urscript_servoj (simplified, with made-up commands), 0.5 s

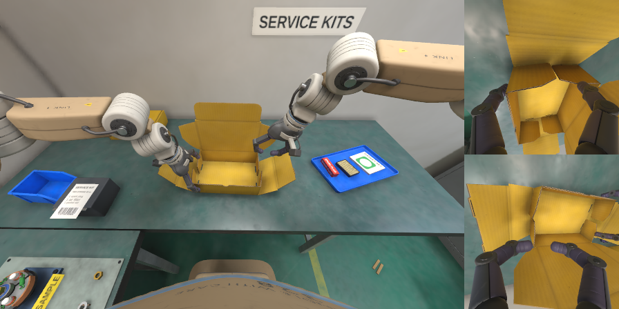R joints 107 25 -98 96 -67 10 72, 447 -110 951, 15 30 -94, -7 95 29, 27, tips 0 -22 131, 0 21 131. L joints 94 28 -101 107 -62 -12 -10, 429 128 864, 25 -25 -93, 97 10 23, 112, tips 0 68 144, 0 -61 146. Torso joints 465. Base. Head 0 48. Camera 103 0 1333, 67 0 -75, 0 -100 0
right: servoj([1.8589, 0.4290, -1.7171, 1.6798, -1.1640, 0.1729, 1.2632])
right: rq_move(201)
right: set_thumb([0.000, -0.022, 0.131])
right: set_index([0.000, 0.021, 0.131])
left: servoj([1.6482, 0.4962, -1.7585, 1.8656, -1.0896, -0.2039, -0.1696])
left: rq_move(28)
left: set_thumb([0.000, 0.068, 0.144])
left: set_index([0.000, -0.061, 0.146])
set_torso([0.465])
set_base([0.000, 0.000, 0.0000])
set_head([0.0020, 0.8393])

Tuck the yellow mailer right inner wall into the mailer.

right: servoj([1.8591, 0.4282, -1.7171, 1.6781, -1.1641, 0.1738, 1.2621])
right: rq_move(0)
right: set_thumb([0.000, -0.073, 0.146])
right: set_index([0.000, 0.073, 0.147])
left: servoj([1.6417, 0.4912, -1.7608, 1.8420, -1.0903, -0.1782, -0.1796])
left: rq_move(59)
left: set_thumb([0.000, 0.062, 0.146])
left: set_index([0.000, -0.058, 0.147])
set_base([0.000, 0.000, 0.0001])
